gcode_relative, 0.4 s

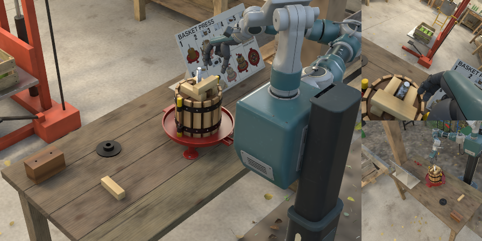R 474 -229 306, 2 19 -98, 100 0 2, 52, tips 14 13 126, 24 83 126, 7 77 125, -10 39 69, -21 39 61. Base. Camera -572 988 1258, 57 -57 -59, -71 -71 0

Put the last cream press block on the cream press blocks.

G91 G1 X0.0 Y0.0 Z0.0 A0.0 B0.0 C0.0 S96.0
M100 (thumb) -1.6 -32.8 -17.3
M100 (index) -2.6 30.2 -15.3
M100 (middle) -2.1 38.0 -15.4
M100 (ring) -2.9 83.8 30.5
M100 (little) -10.4 82.4 22.5
